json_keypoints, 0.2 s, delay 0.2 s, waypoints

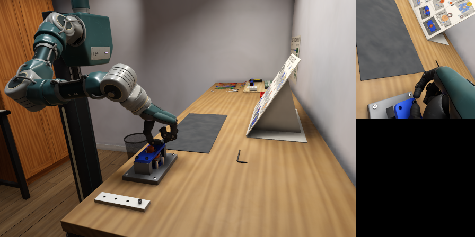R 565 -347 52, 0 0 -100, 70 72 0, 2, tips 17 34 105, 21 58 108, 7 44 70, -10 41 63, -21 40 56. Base. Camera 832 -896 318, -35 89 -30, 94 35 -6
{"arm": {"points": [565.6, -347.4, 171.7, 557.6, -355.0, 51.7, 573.3, -338.9, 51.8], "thumb": [16.6, 34.0, 105.5], "index": [20.7, 58.4, 107.9], "middle": [6.7, 44.5, 70.4], "ring": [-9.9, 40.6, 62.8], "little": [-21.2, 40.1, 55.7]}, "base": [0.0, 0.0, 0.000]}

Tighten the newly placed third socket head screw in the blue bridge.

{"arm": {"points": [566.7, -347.5, 172.4, 558.9, -354.2, 52.4, 572.9, -339.9, 52.4], "thumb": [12.6, 39.9, 104.6], "index": [24.4, 50.6, 106.8], "middle": [6.7, 44.4, 70.5], "ring": [-10.0, 40.7, 63.1], "little": [-20.8, 40.1, 55.6]}, "base": [0.1, -0.2, 0.001]}
